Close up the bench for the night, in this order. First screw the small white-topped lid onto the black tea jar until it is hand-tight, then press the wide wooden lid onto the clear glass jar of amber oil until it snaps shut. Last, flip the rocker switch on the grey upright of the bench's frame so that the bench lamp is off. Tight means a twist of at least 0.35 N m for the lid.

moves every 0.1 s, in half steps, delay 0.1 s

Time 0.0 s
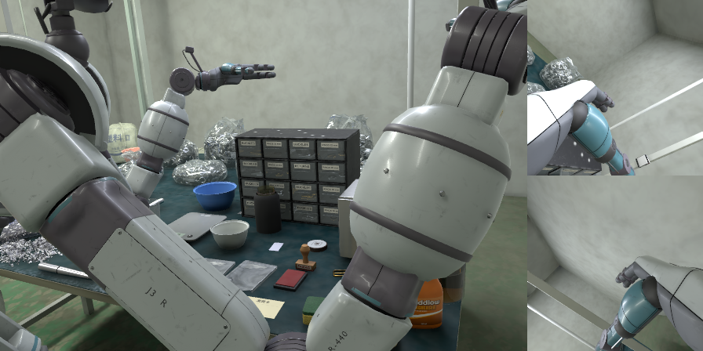C515 R593495430504495600600492496119t521486652i530630654m506630655e502596357 L495512611590499456456496410119t521513652i530370654m506370654e384609570

hold
R496504505 L504504495501500503500
R487512512496500500500 L507510488504500506500
R472526528491500501500t500501500i500499500m500499500 L514524475508502514500t500499500
R457540541489500502500t500501500i500499500 L524536460513502522500t500494501i500504501m500502500
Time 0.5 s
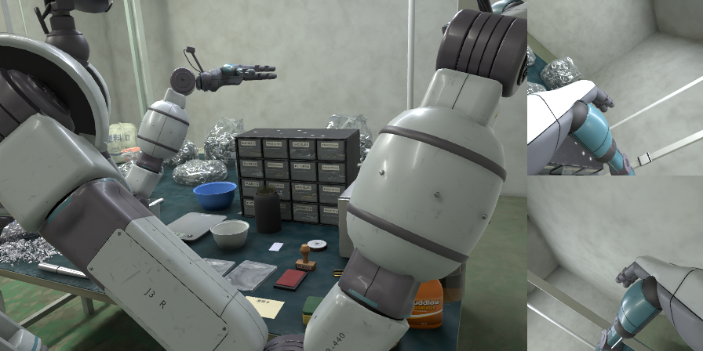C515 R590497432504498600600492496119t521487652i530629654m506630655e501597356 L496515608589504455456496410119t521513652i530370654m506370654e382608570

R444552556486500503500t500503501i500498501m500498500 L531546447517504528500t500499500i500501500
R438558562484500503500m500497500 L535552441520504531500t500498501i500504501m500505500
R435562563482500502500t500501500i500499500m500499500 L536554439520504533500t500497500i500504500m500505500
R435562563482498502500i500499500m500499500 L538554440520504533500m500505500
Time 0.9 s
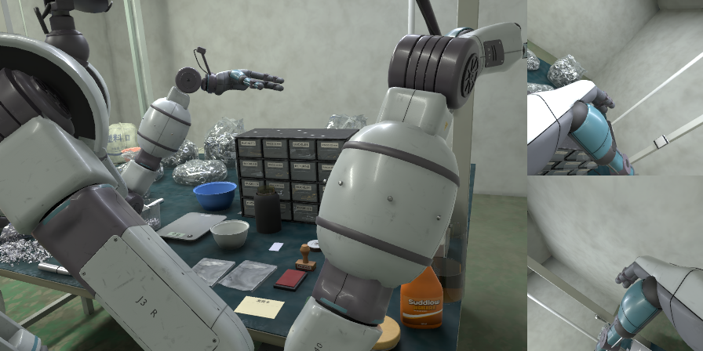C515 R578509444505509600600494496117t521489653i530627654m506628654e495603356 L503526597585528456454498411114t522510653i530375655m506375654e377603575

R435560563482498502500 L538554440520504533500t500495500i500505500m500505500
R435562565481498504500t500501500i500499500m500498500 L538554440520504533500t500492501i500504501
R435562565482500502500t500500501m500499500 L539554438520504533500t500483502i500511501m500506500
R435562565480500501500t500501501m500498500 L539554438520504533500t500497500i500502500m500502500
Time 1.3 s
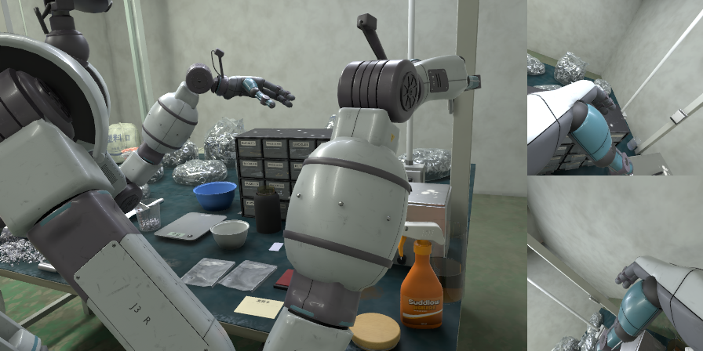C515 R565522457504521598600495497116t521490653i530626654m506627654e489608357 L510538584575552459452500412097t522499654i530383655m506380654e377595583

R435560563480498501500m500499500 L539556438520504533500t500500499i500501499m500505500
R435560563481498504500i500499500 L539556438521504534500t500502499m500502500
R436562566481498504500t500501500 L539556438520504533500t500489501i500507501m500505500
R436562566481500504500 L538556440520504533500t500498500i500502500m500502500
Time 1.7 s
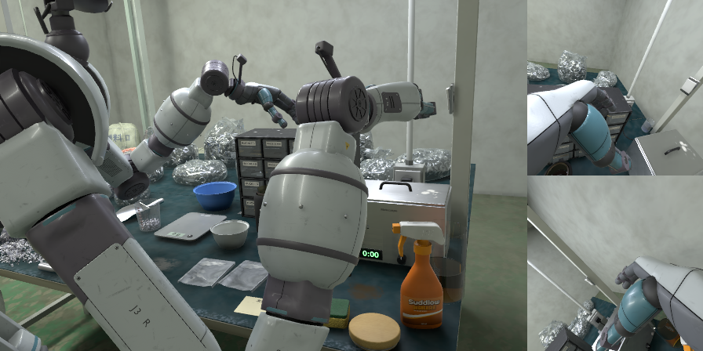C515 R552535470504533594600496497114t522491653i530625654m506626654e486612361 L518550572560573467450501413091t522496654i530385655m506384654e385585591

R437562564482500502500t500501500m500499500 L537560441520504533500t500499500i500504500m500505500
R437564564482498502500 L537562443520504533500m500504500
R440568563481498504500 L536566445520504533500t500498500i500503500m500505500
R440570561481498504500 L534570449520504533500t500498500i500501500m500501500
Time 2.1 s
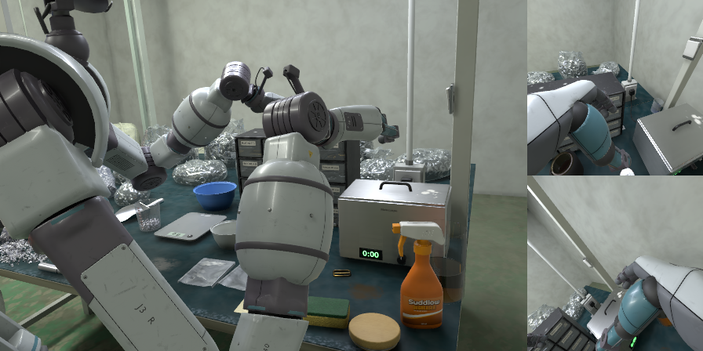C515 R539549483503545589600497498113t522492653i530625654m506625654e482616368 L524564561540589477448501414085t522494654i530389655m506390654e402582591

R446576557481500504500 L530576456520504533500t500488500i500507500m500503500
R452582552482500502500 L526580461520504533500t500500499i500502500m500501500
R462588543482500502500 L523584468520504531500t500495500i500504500m500504500
R474596535484498503500e465520497 L518586475518504531500t500505500i500498500m499500500
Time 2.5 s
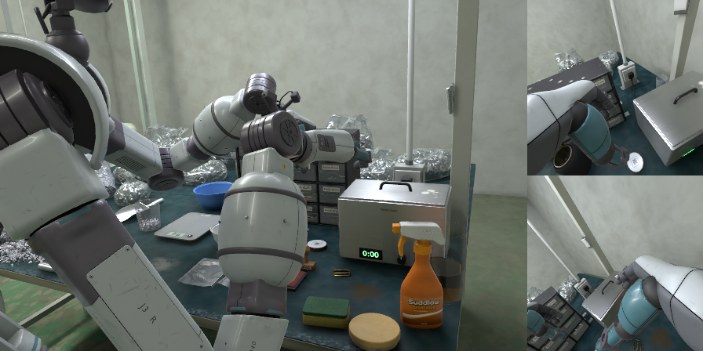C515 R529566493503555583600499498113t522492653i530625654m506625654e476621373 L529580553518598489446501416077t522489653i530393655m506392654e416583587

R486598525486498503500e463516484 L513590483517504528500t500503500m500499500
R496600516490500503500e457516473 L509598488514504525500m500499500
R502580507496500500500 L504600495509502516500
R501558503 L501602496503500508500
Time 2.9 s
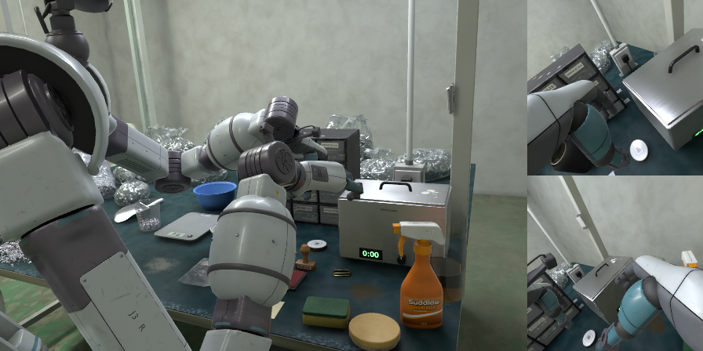C515 R527585497501561579600500498113t522492653i530625654m506625654e468625369 L530600551501600499444500417080t521492653i530392655m506392654e420586583

R502530501 L498584499501500503500e477522493
L498558499
L499530502
L500512500501500498500
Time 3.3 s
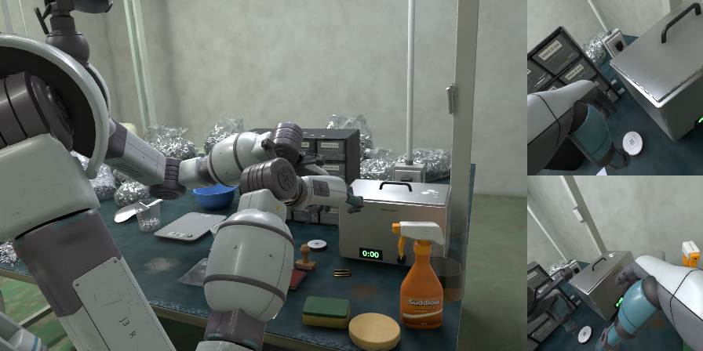C515 R528589497501561579600500498113t522492653i530625654m506625654e465626368 L530613551499600500444499417080t521492653i530392655m506392654e417590581

hold
hold
hold
L500508500
L500518500t500499500i500501500m500501500
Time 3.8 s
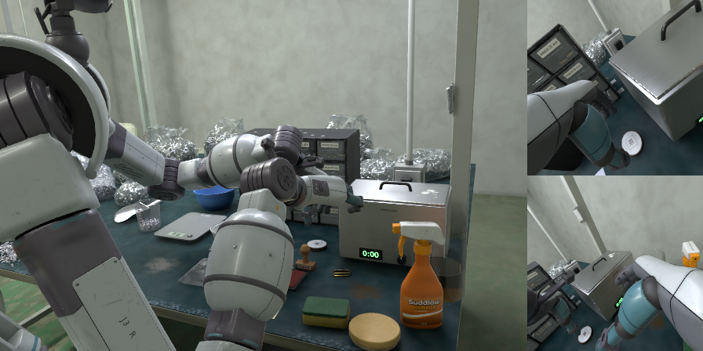C515 R528589497501561579600500498113t522492653i530625654m506625654e466626368 L530613551500600500444500417080t521492653i530392655m506392654e416590581

L500538500t500498500i500500499
L500552500t500493500i500503500m500502500
L498566499t500498500i500501500m500502500
L497568501t500496500i500503500m500502500e479514494
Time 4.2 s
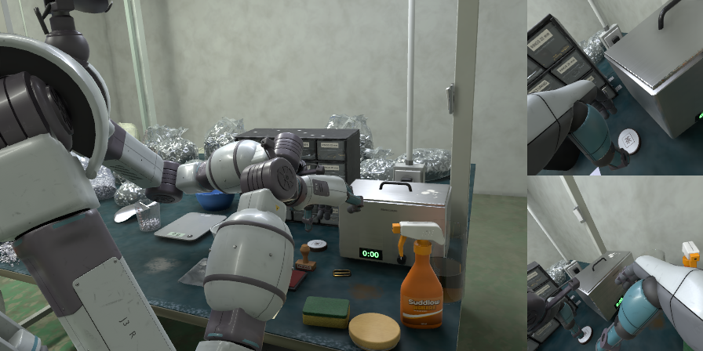C515 R528589497501561579600500498113t522492653i530625654m506625654e466626368 L530621551500600500444500417075t521489653i530393655m506393654e414593580

L496564500t500492500i500507500m500504500
L499552502t500499500i500503500m500503500
L500542500t500498500i500502500
L500530500t500504500i500498500
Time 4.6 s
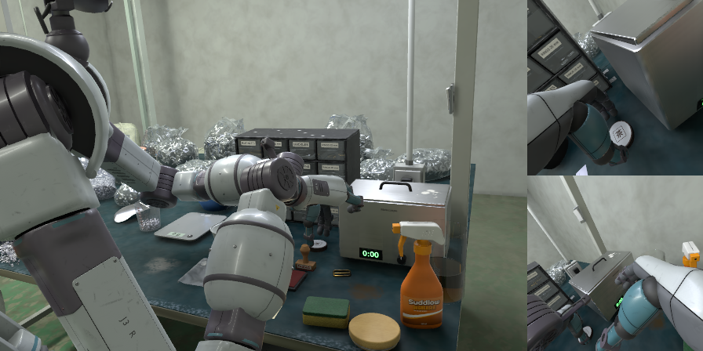C515 R528589497501561579600500498113t522492653i530625654m506625654e465625368 L530633551500600500444500417067t522484653i530398655m506397655e411596578

L499518502i500499500
L500510500
L498510499
Li500498500
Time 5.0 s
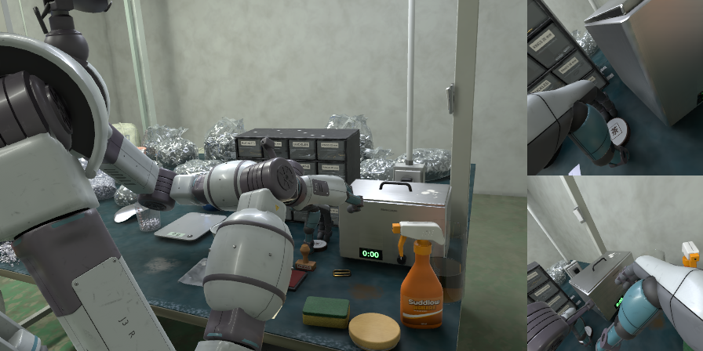C515 R527589497501561579600500498113t522492653i530625654m506625654e465625368 L530636551501600501444501417069t521487653i530398654m506397654e410597578

hold
Lm500499500
hold
L500508500t500500499i501500500
L500502500t500493500i500505500m500502500
L500500500t501482498i500512499m500506499
Lt502470496i500520498m500511499
L498500499t502467493i500524496m500514498
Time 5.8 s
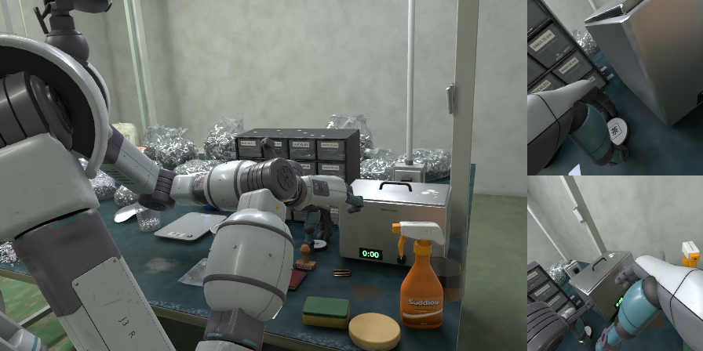C515 R528589497501561579600500498113t522492653i530625654m506625654e465626368 L530636551500600500444501417055t522477653i530402654m506400654e410597578

Lt502469492i500525495m500513498
L500494500t502469492i499526495
L500482500t503468492m501512498
L500458500e509484510
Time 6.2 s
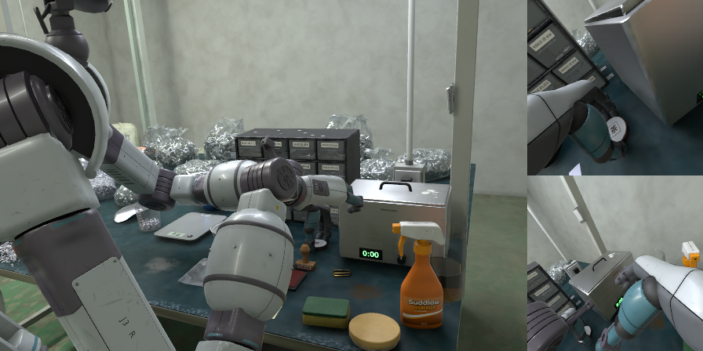C515 R528589497501561579600500498113t522492653i530625654m506625654e465625368 L530635551500600500444500417052t521476653i530404654m505404654e410596578

L500432500t503467491i499524495e516476515
R496502505 L502410501t503468492i499523496m500510498e524472516
R492504516 L503400499t503469492i499522496e531474514
R481508538 L502392501500494500500t503470493i499521496e539474510
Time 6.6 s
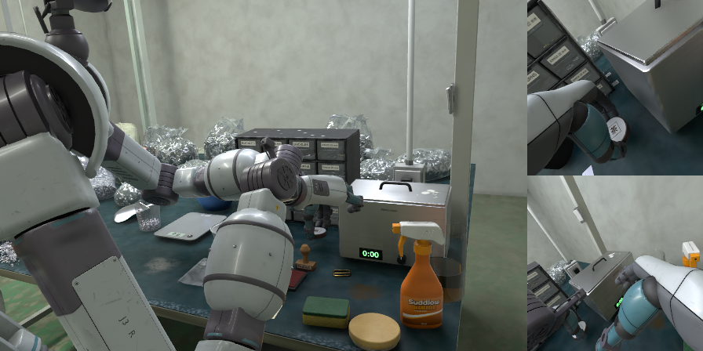C515 R527589498501561579600500498113t522492653i530625654m506625654e465626369 L530621551500600500444500417052t521477653i530405655m505404654e414591581

R472514562 L501392503499488502500t503472493m501509498e545474504
R466516573 L499404502499486502500i500520496e548476499
R468516567 L499422504499486502500t502473494e539472504
R472514556 L497440503499488502500e530438533
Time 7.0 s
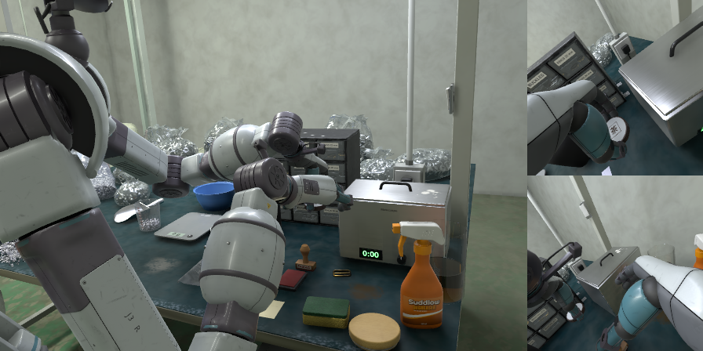C515 R522592510501561579600500498113t522492653i530625654m506625654e462629381 L530600551500600500451500413052t522477653i530404655m506404654e423586582

R476512553e507500537 L495442507500488500500e526390561
R470514563e527492531 L482438519502484501500e511356577
R462516578e545482534 L469432531500480500500e497346576
R456520588e535486550 L453438546497478501500e473364567
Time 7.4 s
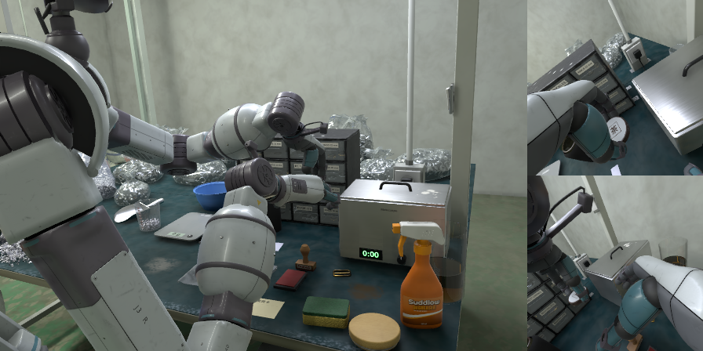C515 R516595522501561579600500498113t522492653i530625654m506625654e466628388 L527588553500600501460501409052t522477653i530405655m506404654e425561595

R456520592e509494567 L437454559497476501500e447394555
R455520596e482502581 L425474568497476501500e428412548
R452520597e472504584 L421488573499476502500e418420542
R452522597e472502584 L421494573499476502500e413442533
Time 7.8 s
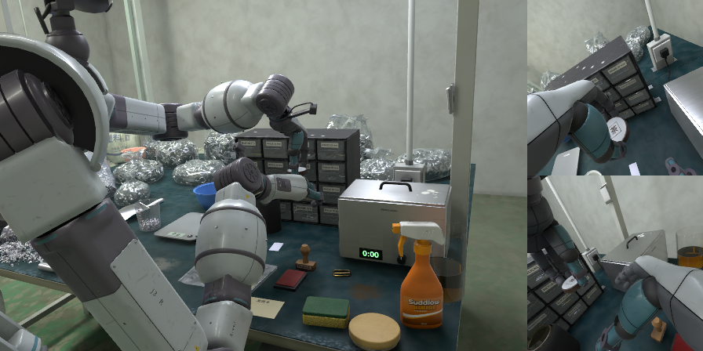C515 R507599541501561579600500498113t522492653i530625654m506625654e465627403 L515580565501600500475500403052t522477653i530405655m506404654e412542605

R453522596e471500581 L421498573499476502500e412464524
R456520592e482494576 L424500570499478502500
R458518589e523476562 L428500567499480502500
R467514571e556464543 L443498553500484500500
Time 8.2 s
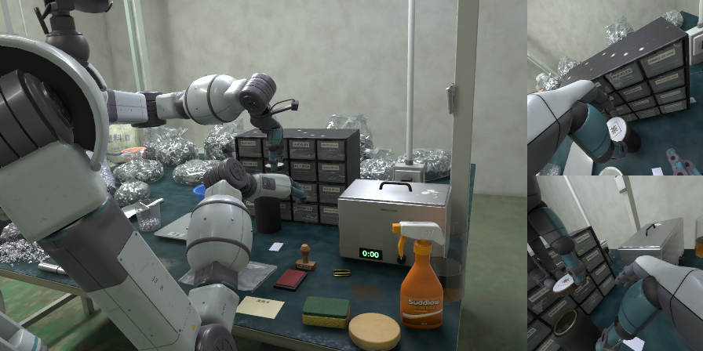C515 R498603560501561579600500498113t522492653i530625654m506625654e463626418 L499580580500600500491500400052t522477653i530405655m506404654e395535610

R478510545e563462526 L461498534500488500500
R490508522e542476514 L481502516
R497502507e519488505 L493500506
hold
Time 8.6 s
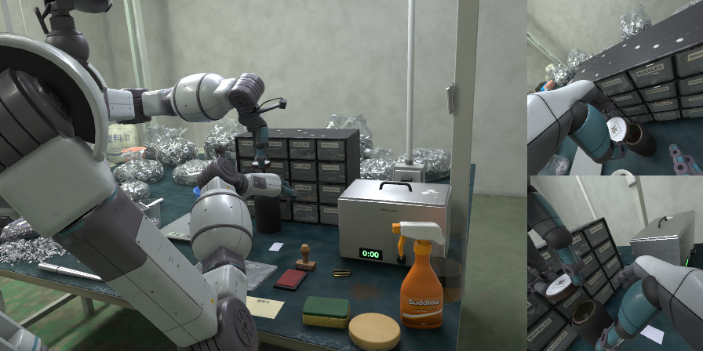C515 R494605569502561579600500498113t522492653i530625654m506625654e472621422 L492580586501600499498499400052t522477653i530405655m506404654e388533610

R500498500
L500502500
hold
Ri500499500m500499500
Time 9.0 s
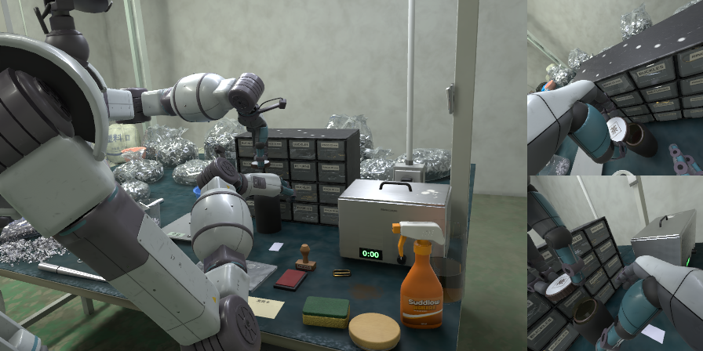C515 R493605569501561579600500498113t522492653i530625654m506625654e472621422 L492580586500600500498500400052t522477653i530405655m506404654e388533610

R500504504e507496503
R500510511t500501500i500498500e515490506
R499524525t500502500e532480510
R496540539t500506501i500496501m500498500e547466518
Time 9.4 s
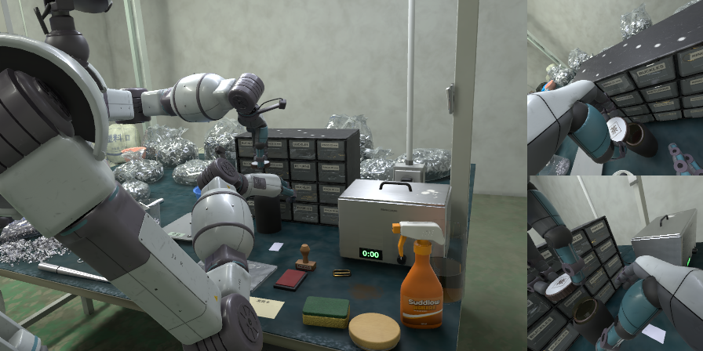C515 R494606571502561579600500498111t522492653i530623654m506624654e475619423 L492580586500600500498500400052t522477653i530405655m506404654e388533610

R498550551t500502500i500498500e556456528 L500500500
R498554557t500502500i500498500m500499500e555450536 L500500500500498500500
R496556556t500508501i500494501m500497500e551448541
R495550552t500502500i500499500m500496500e548446544
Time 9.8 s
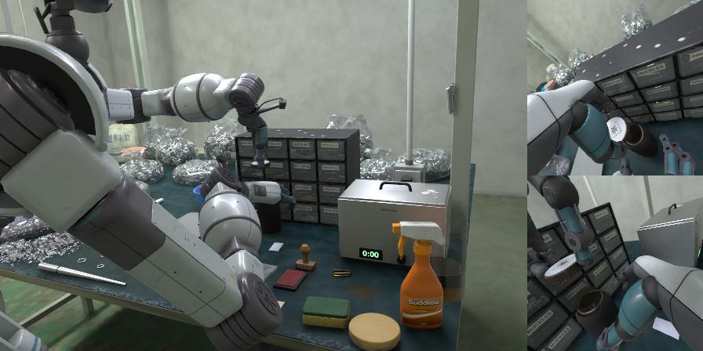C515 R493617581502561579600499498104t522496654i530620655m506623654e486609430 L492580586500600500499500400052t522477653i530405655m506404654e389533610

R499540542t500503500i500497500m500495500e541448539
R501530532t500499500i500500499m500499500e535454532
R500518522t500509501i500494501m500497501e523468524
R499510513t500500499i500499500m500498500e510486514
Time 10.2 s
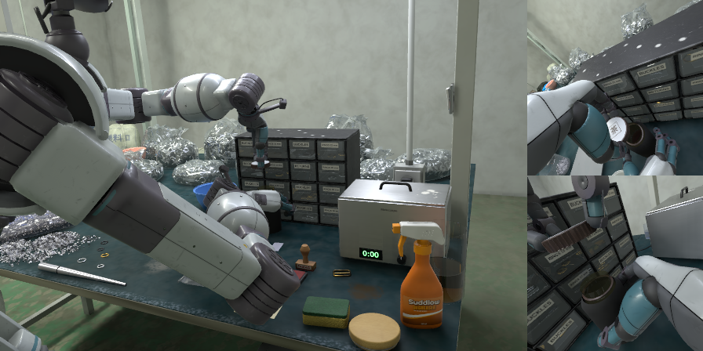C515 R493625589502561579600499498097t522500654i530616655m506618654e492600436 L492580586500600500499500400052t522477653i530405655m506404654e389533610

R500504506t500504500i500496500m500497500
R499502502t500510500i500492500m500495499
Rt500497500i500502500m500499500
Rt500496499i500501500m500499500
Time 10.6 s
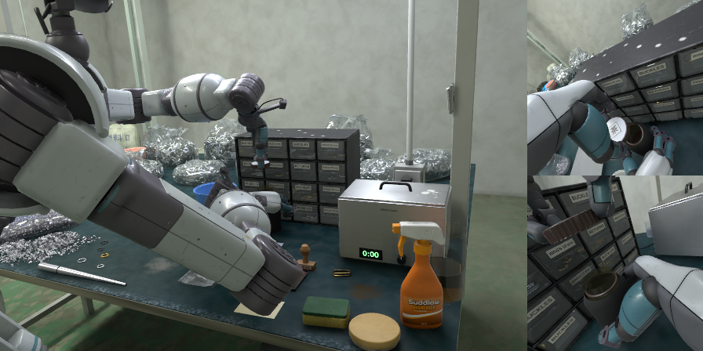C515 R493626591502561579600500498084t522507654i530609655m506614654e493600437 L492580586500600500499500400052t522477653i530405655m506404654e388533610

Ri500499499m500497500
Rt500497499i500492499m500493500
Ri500490500m500490500
Ri500499500m500495500
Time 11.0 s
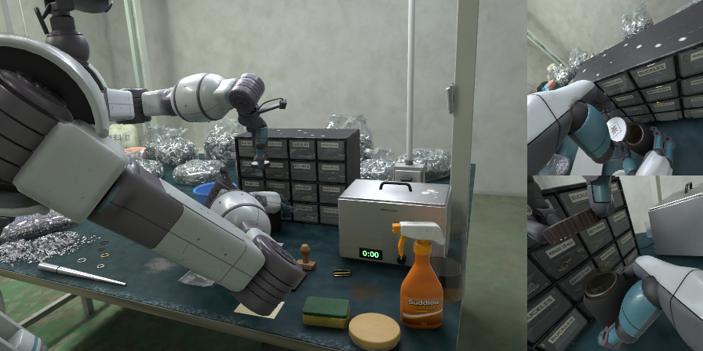C515 R493626590502561579600500498087t522501653i530607654m506609654e493600437 L492580586500600500499500400052t522477653i530405655m506404654e388533610

Rm500495500
Rt500509501i500495500m500498500
Rt501524500i500485499m500494499
Rt501536498i500477498m500490498 Lt503473494
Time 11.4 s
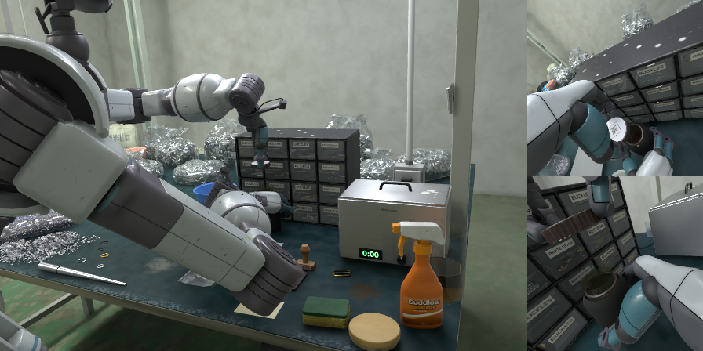C515 R493626590502561579600500498080t522504653i530605655m506605654e493600437 L492580586500600500499500400052t522477653i530405655m506404654e388533610

Rt502535497i500477497m500489498
Rt502536496i499474497m500486498
R501498498
R499496497
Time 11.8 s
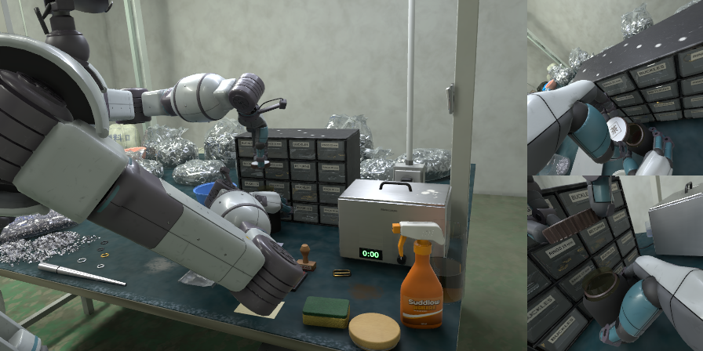C515 R493626590501561579600500498076t522507654i530603654m506604654e493600437 L492580586500600500499500400052t522477653i530405655m506404654e388533610

R498492495
R497492492
R495492490
R492496486
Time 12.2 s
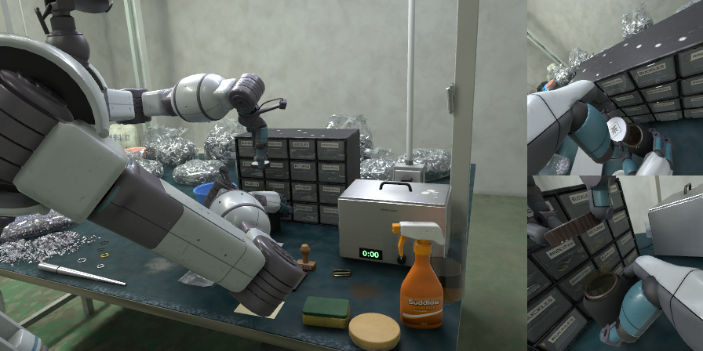C515 R492625589502561579600500498075t521507653i529603655m505603654e493600436 L492580586500600500499500400052t522477653i530405655m506404654e388533610

R493496485
R493496485
R496498488
R495502492e504498495
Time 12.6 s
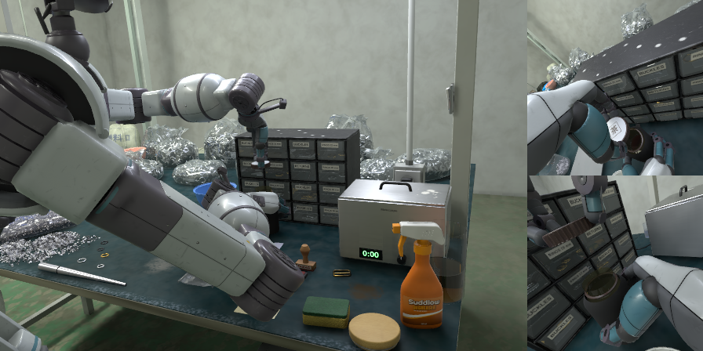C515 R491625587502561579600500498075t521507653i529603655m505603654e493602434 L492580586500600500499500400052t522477653i530405655m506404654e388533610

R496504494
R499502497
R499502497
hold
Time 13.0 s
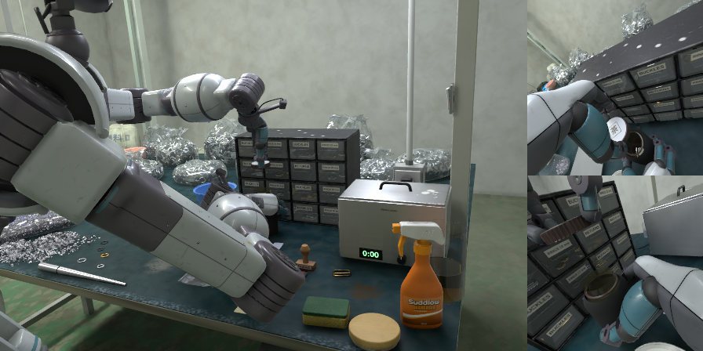C515 R491625586502561579600500498075t521507653i529603655m505603654e493601433 L492580586500600500499500400052t522477653i530405655m506404654e388533610

hold
hold
L500514496508500501500
L500532489517500500500
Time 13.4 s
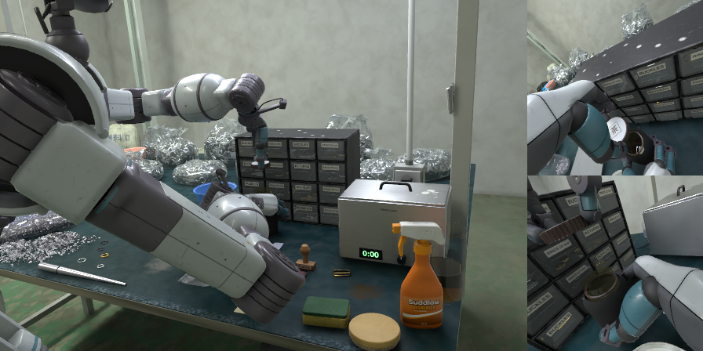C515 R490626586502561579600500498075t521507654i529603655m505603654e493602433 L492580586500600500499500400052t522477653i530405655m506404654e389534610

L500546483523502500500e527512497
L502550484526502499500e535492498
L501550485523500500500e540474500
L500546489520500499500e539476498
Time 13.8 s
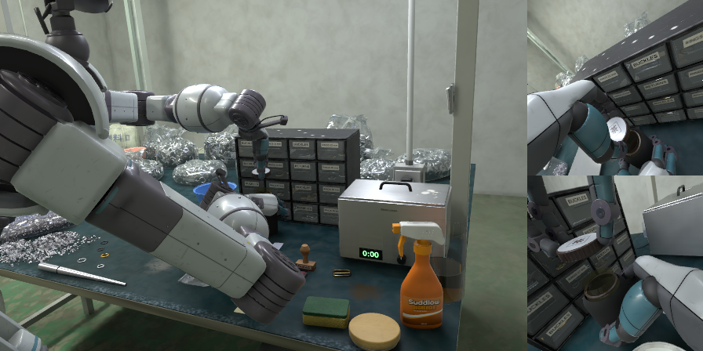C515 R490626586502561579600500498075t521507654i529603655m505603654e493601433 L492589584500599516498516401052t522477653i530405655m506404654e396533610

L499540491513500499500e530482499
L498534495506500500500e520490499
L497526501e509494499
L500518506
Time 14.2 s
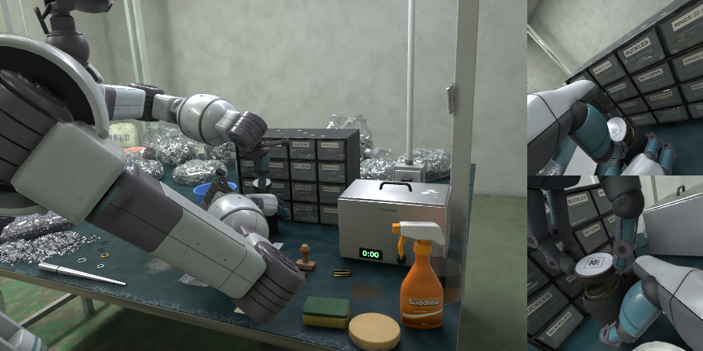C515 R490626586502561579600500498075t522507654i530603655m505603654e493602433 L492597583501597524498524403052t522477653i530405655m506404654e400531610

L501510509498500499500
L500506511496500500500
L499502513494500500500
L499502513489500500500
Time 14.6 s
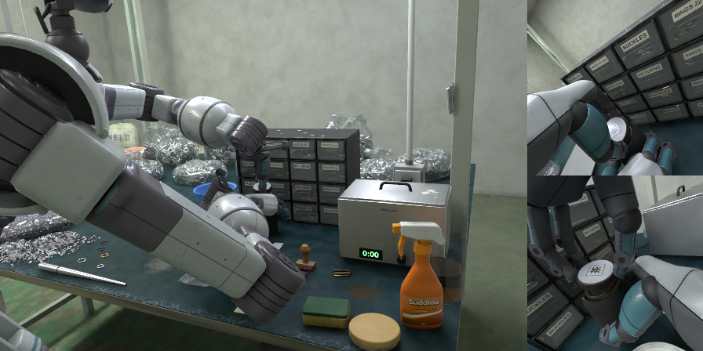C515 R490626586502561579600500498075t522507654i530603655m505603654e493602433 L492599585500597522498522403052t522477653i530405655m506404654e398531610

L500502511483500500500
L501504509478500500500
R500500500 L499506508477500500500
L500508506479500498500
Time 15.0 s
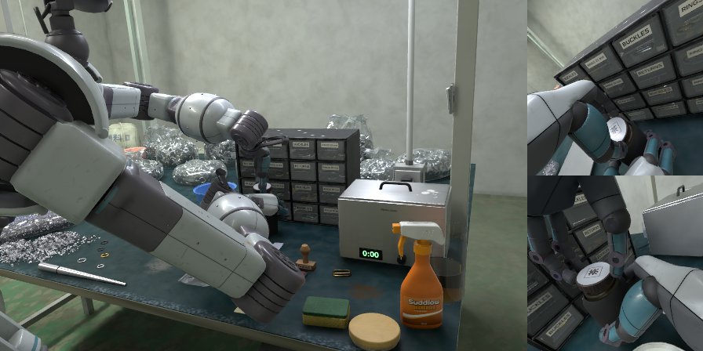C515 R490625585502561579600500498075t522507654i530603655m505603654e493601433 L492600586500599511498511401052t522477653i530405655m506404654e393529610

L499508502485500499500
L500508500489500500500
L500506500
hold
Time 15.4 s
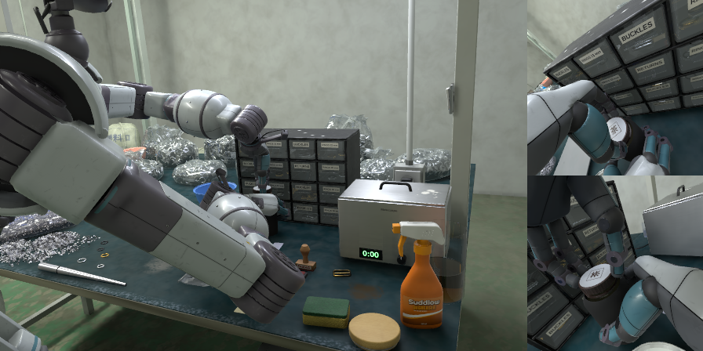C515 R490626585501561579600500498076t522507654i529603655m505603654e493602433 L492600586500600500498500400052t522477653i530405654m506404654e390529611

L500506500
hold
hold
L500506500498516499500
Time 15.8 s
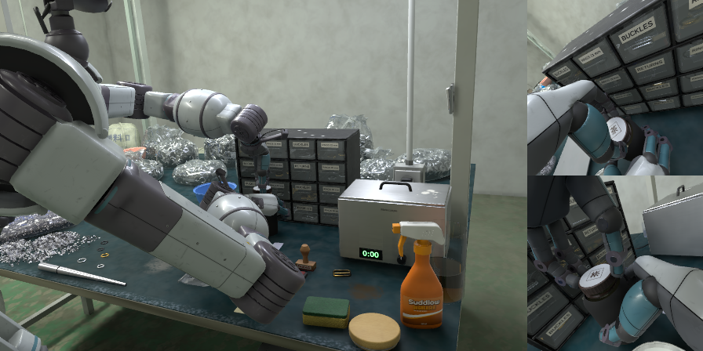C515 R490626585501561579600500498076t522507654i529603655m505603654e493602433 L492601586500600500498500400052t522477653i530405654m506404654e390529611

Rt501537495 L498504499498534499500
L496504499498562499500t501472494i498519497m501509498
L497506497498586499500
Rt500536496i500476497m501488498 L496506499498600499500
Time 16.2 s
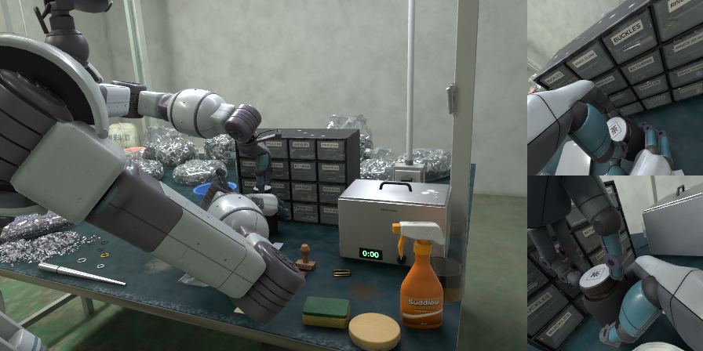C515 R490626585501561579600500498076t522507653i529603655m505603654e493602433 L492601586499600500469500405052t523477653i529405654m506405654e378527611

Rt500534496i500477497 L494506500498602499500
Rt500533497i500478497m501489499 L494506500497598497500
Rt501531498i500480498 L496504500497592497500
Rm501490499 L497504503496584499500
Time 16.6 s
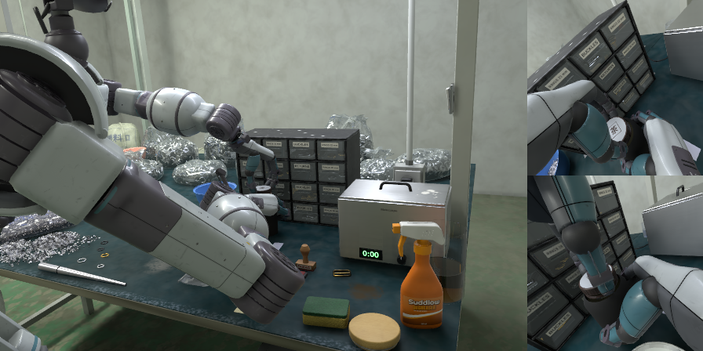C515 R490626585502561579600500498076t521506653i530602655m505603654e493602433 L491601585499600501416500446052t523477653i529405655m506405654e360522609

Rt501530498 L497504503496574499500
L497504503496568499500
L497504501496564499500
L499504502496564499500t500472493
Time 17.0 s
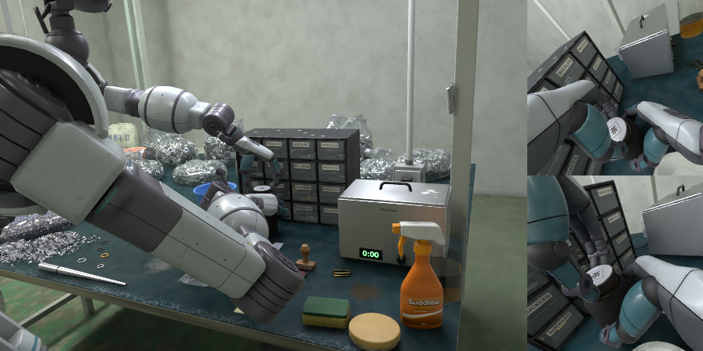C515 R490626585501561579600500498076t521506653i530602655m506603654e493602433 L490601586500600501400500495052t523477653i529405655m506405654e355521608

L499504504498562499500
L499504504497562501500
L499504502499564502500
L499504502499568502500t499471493i500520496e543504512
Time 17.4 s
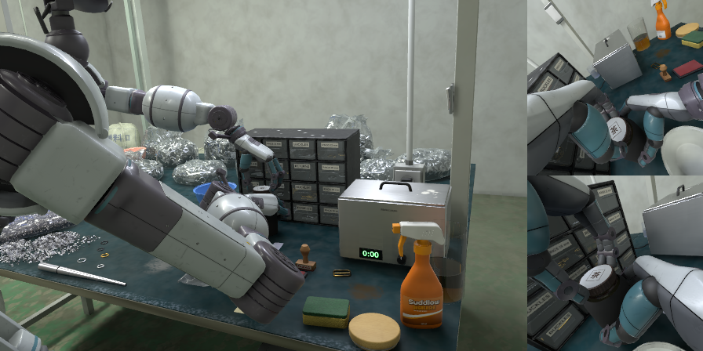C515 R490626586502561579600500498076t521506653i530602655m506603654e493602433 L490601586500600500407500537052t523477653i529405655m506405654e358522608

L499504504499568502500
Rt502531497 L499502504497568501500
L501504503497558501500
L500504500499532502500
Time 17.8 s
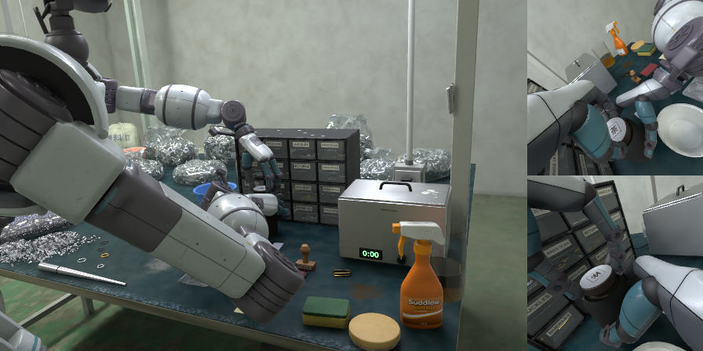C515 R490626586501561579600500498076t521506653i530603655m506603654e493602433 L490601587501600500433501574052t522477653i529405655m506404654e366523610

hold
hold
hold
Lt500476495i500517497m501508498
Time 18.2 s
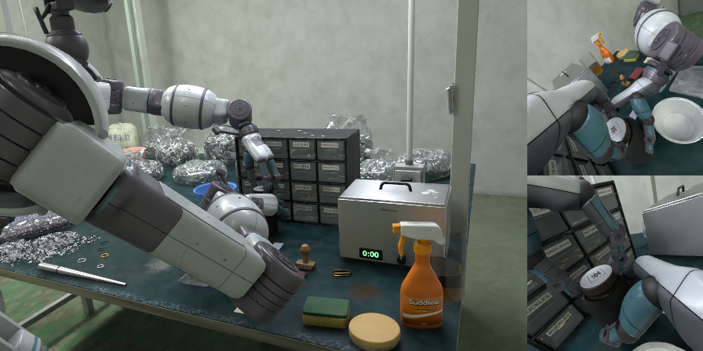C515 R490626585502561579600500498076t522506653i530603655m506603655e493602433 L490601586501600500439501579052t521477653i529405655m506404654e368523610

Lt500490498i500507499m501504499
Lt500501500i499500500m500500501
Li500499500m500499500
L499502502i500499500
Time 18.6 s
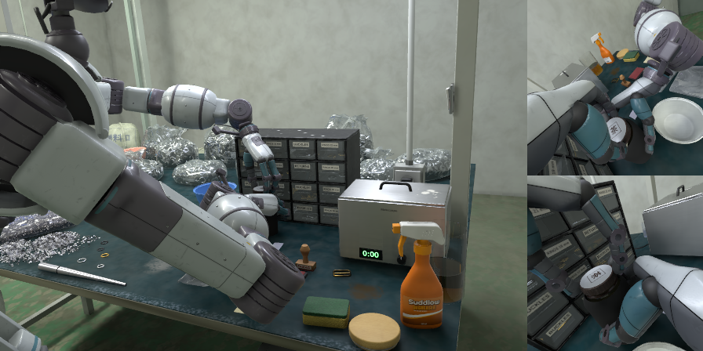C515 R490626586502561579600500498076t522506653i530603655m506603655e493602433 L490601586500600500439501579055t522479653i529403655m506403654e368523610

Lt499500500m500499500
Lt500502500i500498500m500498500
L500502500t500507500i500495500m500494500
Lt500507500i500494500m500493500
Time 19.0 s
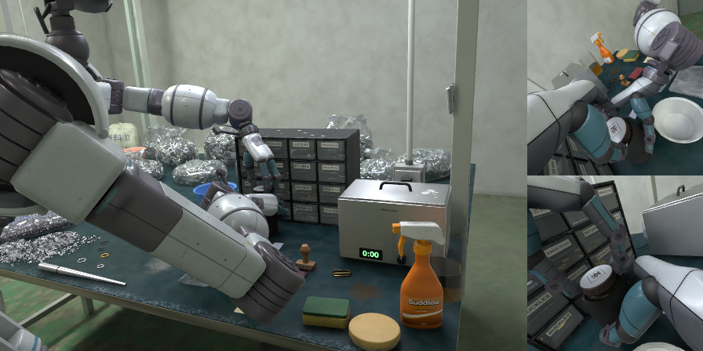C515 R490626586502561579600500498076t521506653i530603655m506603655e493602433 L490601587500600500439500580059t522480653i530401655m506401654e368523610

Lt500505500i500496500m500496500
Lt500501500i500501500m500501500
L501500498500482500500
L501500498502458501500
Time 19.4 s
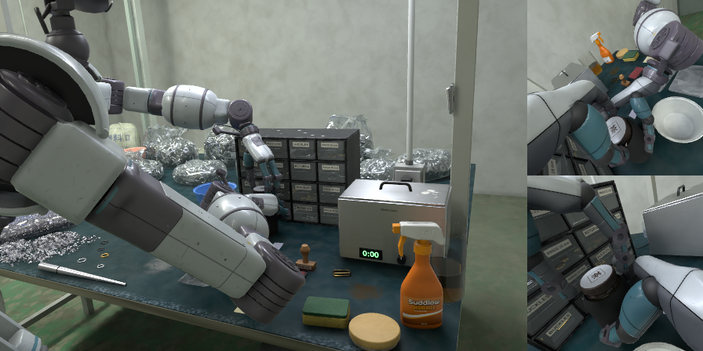C515 R490626586501561579600500498076t521506653i530603655m506603655e493602433 L490602587500600500439500579068t521486653i530398655m506397654e367523610

L499498497502440501500m500501500
L499498497500434500500m500501500
L501498496501432498500
L501500496501434498500
